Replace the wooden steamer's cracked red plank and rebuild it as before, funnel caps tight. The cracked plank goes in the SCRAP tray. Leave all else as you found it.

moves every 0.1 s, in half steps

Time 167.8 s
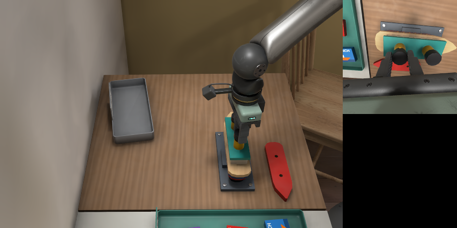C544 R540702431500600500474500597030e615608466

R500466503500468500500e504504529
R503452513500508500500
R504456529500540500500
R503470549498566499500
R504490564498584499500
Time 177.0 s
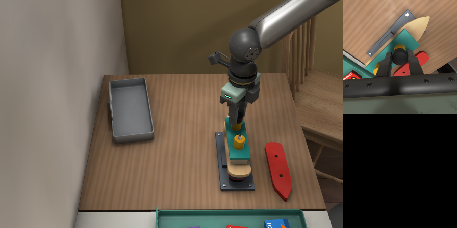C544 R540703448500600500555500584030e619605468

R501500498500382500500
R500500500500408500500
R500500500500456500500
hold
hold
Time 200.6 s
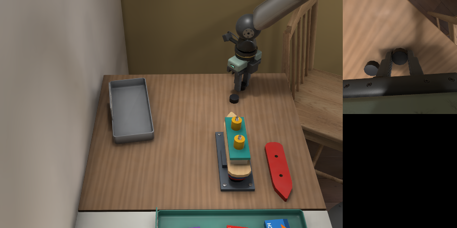C544 R555737520500600500575500566029e624621505

hold
hold
R500502500500500500537
hold
hold
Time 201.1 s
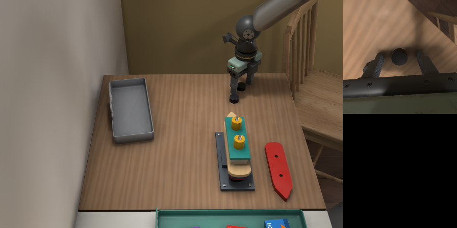C544 R555738520500600500575500566066e624622505

hold
R498488499
R498466499
R498446490500502500500
R496432473500506500500
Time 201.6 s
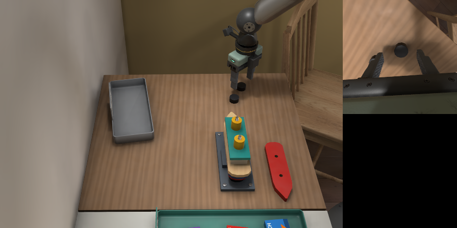C544 R555729518500600500576500565066e626618504

R491428451500512500500
R489434429500518500500
R487444416500520500500
R485452409500522500500
R485458406498522499500
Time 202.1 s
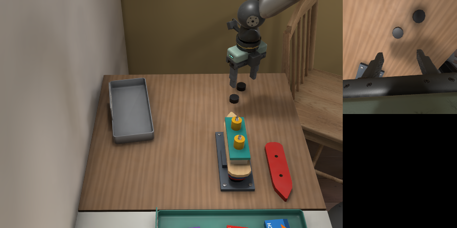C544 R551713497500600500587500550066e628607491

R483462405498522499500
R482466404500524500500
R483470402500524500500
R484474401500524500500
R483478399500524500500
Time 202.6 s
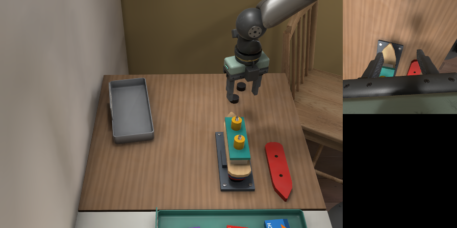C544 R546704470500600500596500529066e626602477

R483482399498524499500
R483486399498526499500
R483494399500526500500
R483506399500524500500
R484520413500520500500
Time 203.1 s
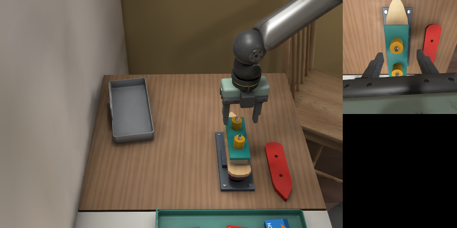C544 R542703442500600500600500506066e620603464

R489538436500516500500
R494544464
R497542485499504502500
R500530497
R500512500500500500500
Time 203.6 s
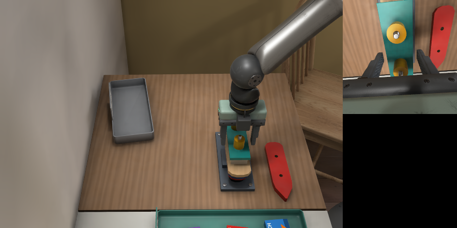C544 R540713435500600500600500500066e614607459

hold
hold
hold
R500500500500500500460
R500500500500500500460
R500500500500500500460
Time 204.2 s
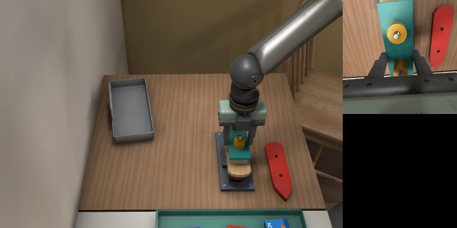C544 R540713435500600500600500500051e614607459

R500500500500500500490
R500490500500500500490
R500470500500500500490
R499444502
R499422502
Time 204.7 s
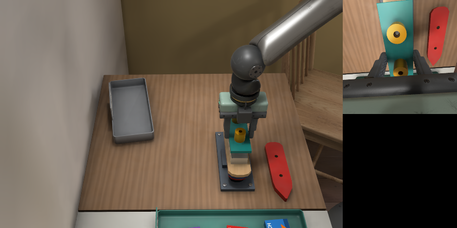C544 R540706435500600500600500500051e617605459

R498420512
R494436532
R489464556
R484488581
R481510594
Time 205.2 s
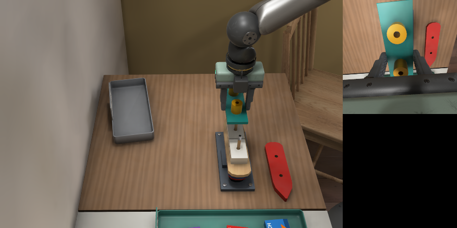C544 R538693450500600500600500500051e621602463

R482526597
R483536592
R482544590
R482552587
R484558581
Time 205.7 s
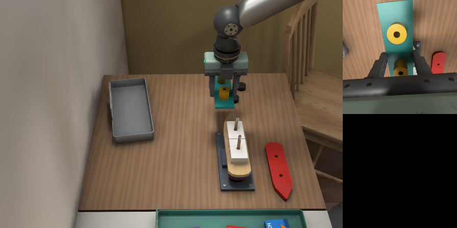C544 R533705474500600500600500500051e616609474

R484564575
R486572569
R488580558
R494588542
R495586525
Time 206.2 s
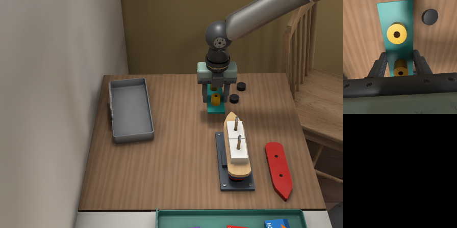C544 R530726490501600500600499500051e609621483

R497574510
R499556502
R501534498
R501516498
R500504500
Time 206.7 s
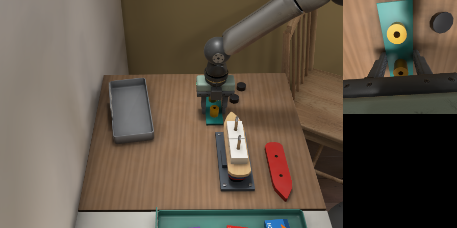C544 R530737491500600500600500500051e604627485

hold
hold
R500504500500500500521
hold
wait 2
R500486500
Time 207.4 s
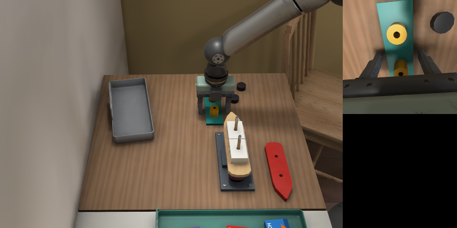C544 R530738491500600500600500500072e604628485

R500464500
R503440490
R506420471
R511416447
R513428425
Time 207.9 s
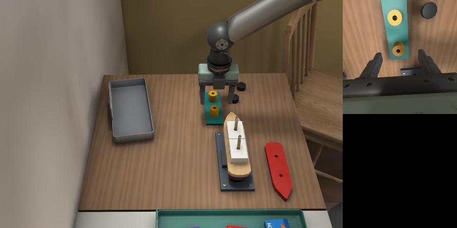C544 R531721484500600500600500500072e610618481

R516446412
R520460402
R519472396
R521482395
R521494395
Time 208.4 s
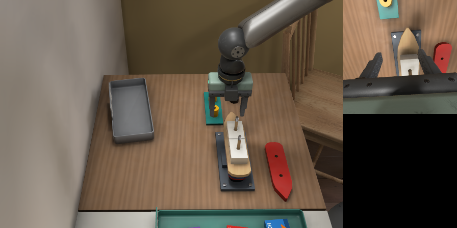C544 R536710457500600500600500500072e615608468

R521504395
R517520408
R514538431
R508546457
R503544481e482518500
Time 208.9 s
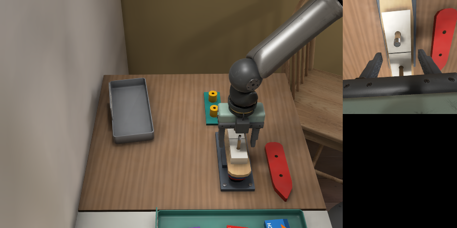C544 R540717436500600500600500500072e612609459

R501530496
R500514503
hold
hold
hold
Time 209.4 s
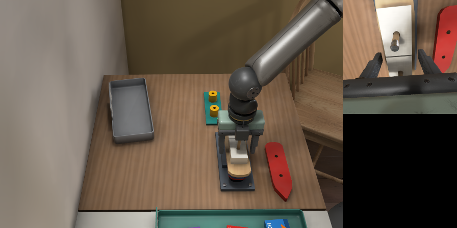C544 R540721435500600500600500500072e611611459

R500500500500500500460
R500500500500500500460
R500500500500500500460
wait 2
R500500500500500500460
R500500500500500500490
R498500499500500500490
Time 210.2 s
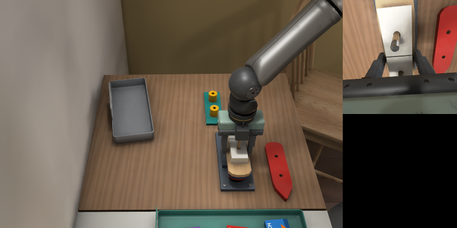C544 R540721435500600500600500500057e611611459

R500486500500500500490
R500464500
R500434500
R500410500
R499408502
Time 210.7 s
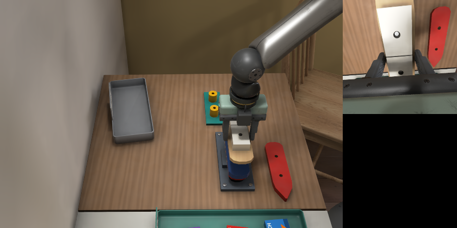C544 R540705435500600500600500500057e616606459

R497428500
R482458503
R454484508
R427514515
R413538516
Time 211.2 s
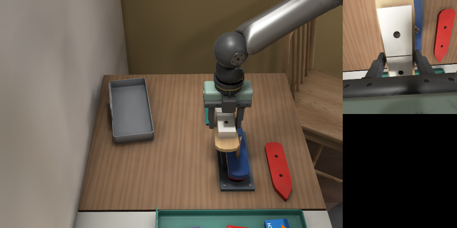C544 R529700438501600500600499500057e613609460

R416560516
R427578515
R444592511
R460602508
R475600505
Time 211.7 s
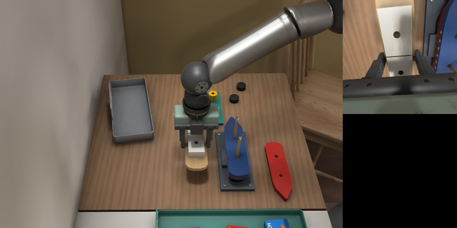C544 R513724441501600500600499500057e596630459

R489590501
R497568500
R500542500
R500520500
R502508501
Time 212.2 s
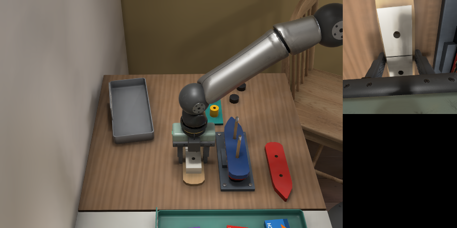C544 R512737441500600500600500500057e591639459

hold
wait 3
R500502500500500500513
hold
hold
hold
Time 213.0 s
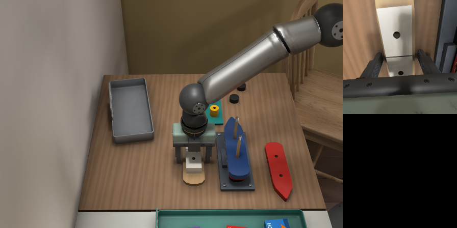C544 R512738441500600500600500500070e591639459

R500496500
R500478500
R501456498
R505430497
R509412495
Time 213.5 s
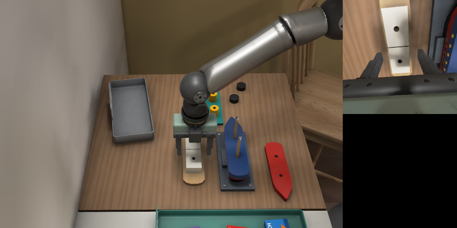C544 R513726440500600500600500500070e594634459

R517404489
R528406482
R539412475
R550420469
R562436460
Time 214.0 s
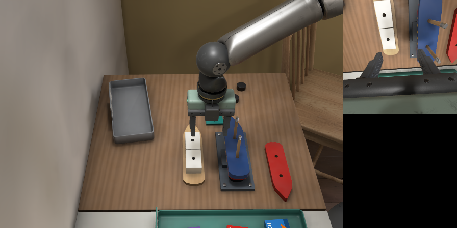C544 R521704435500600500600500500070e605617457

R570456454
R569492456
R561526462
R547562472
R532584480
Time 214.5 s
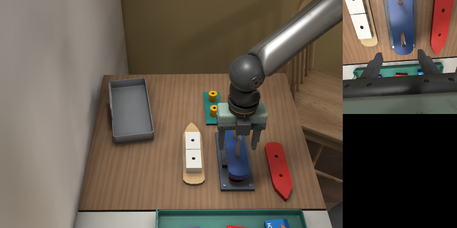C544 R539707424500600500600500500070e614607454

R516590490
R505582497
R501562498
R500542500
R500520500
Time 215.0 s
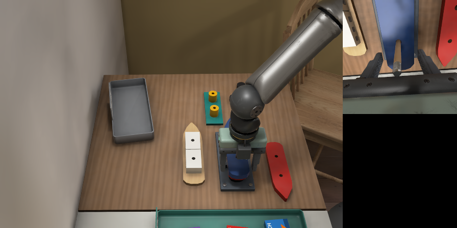C544 R540725423500600500600500500070e608613453

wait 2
R500500500500500500460
R500500500500500500460
R500500500500500500460
R500500500500500500490
R500496500500500500490
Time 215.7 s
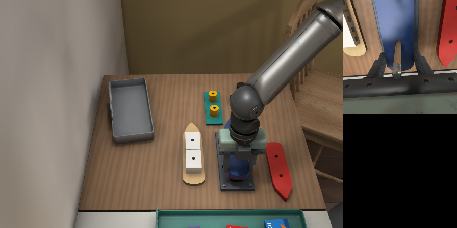C544 R540725423500600500600500500053e608614452

R500476500500500500490
R500450500
R500422500
R499404502
R500398503500500500500
